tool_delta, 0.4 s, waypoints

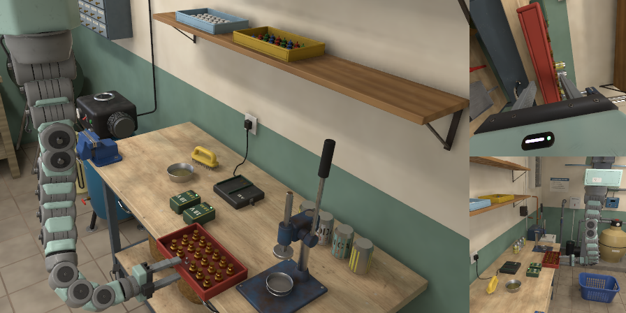R -158 1004 1043, 80 7 59, 6 -100 4, 58. Base. Camera 1906, 2 49 87, 100 -3 0

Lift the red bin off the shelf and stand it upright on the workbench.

R501528490528501499500 B500500500
